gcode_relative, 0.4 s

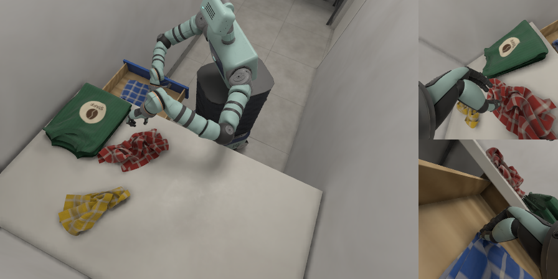R 525 32 730, 12 17 -98, 58 79 21, 0, tips 13 33 105, 18 40 105, 3 39 106. L 620 278 1022, 0 0 -100, -96 28 0, 30, tips 12 -18 104, 18 -61 105, 3 -60 105. Base. Camera 611 823 1898, -25 -38 -89, -92 37 10

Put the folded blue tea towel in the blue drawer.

T1 G91 G1 X9.9 Y6.0 Z6.2
T2 G91 G1 X0.0 Y0.0 Z0.0 A0.0 B0.0 C0.0 S29.6
